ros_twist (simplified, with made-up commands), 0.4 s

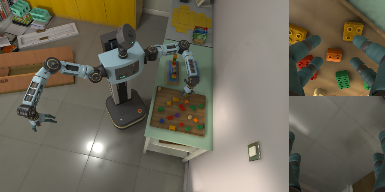R 216 -671 229, 0 0 -100, 0 100 0, 112, tips 19 -66 131, 19 66 131, -19 66 131, -19 -66 131. L 406 428 72, 0 0 -100, 9 100 0, 43, tips 19 29 131, 19 -30 131, -19 -29 131, -19 29 131. Base. Camera 844 -306 1358, -40 27 -88, 47 88 5

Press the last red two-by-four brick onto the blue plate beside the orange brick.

right_twist: {linear: {x: 0.000, y: -0.001, z: -0.001}, angular: {x: 0.00, y: 0.00, z: 0.00}}
right_gripper: {position: 0.112}
right_thumb: {thumb_x: 0.000, thumb_y: 0.000, thumb_z: 0.000}
right_index: {index_x: 0.000, index_y: 0.000, index_z: 0.000}
right_middle: {middle_x: 0.000, middle_y: 0.000, middle_z: 0.000}
right_ring: {ring_x: 0.000, ring_y: 0.000, ring_z: 0.000}
left_twist: {linear: {x: 0.097, y: -0.127, z: -0.002}, angular: {x: -0.01, y: 0.00, z: 0.16}}
left_gripper: {position: 0.043}
left_thumb: {thumb_x: 0.000, thumb_y: 0.000, thumb_z: 0.000}
left_index: {index_x: 0.000, index_y: 0.000, index_z: 0.000}
left_middle: {middle_x: 0.000, middle_y: 0.000, middle_z: 0.000}
left_ring: {ring_x: 0.000, ring_y: 0.000, ring_z: 0.000}
cmd_vel: {linear: {x: 0.000, y: 0.000}, angular: {z: 0.000}}
